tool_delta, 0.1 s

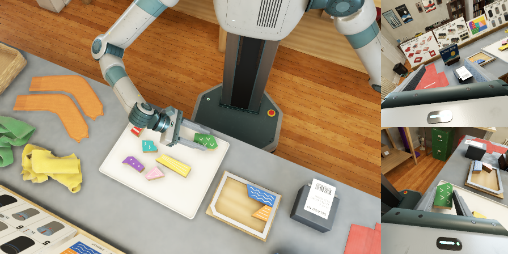R 4 1060 453, 81 57 -13, -16 0 -99, 54. L 550 773 314, -57 33 -75, -74 19 65, 128. Base. Camera 1115, -4 90 43, 100 4 0

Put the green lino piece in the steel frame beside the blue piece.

R507500495500500500492 L500500500500500500500 B500500500
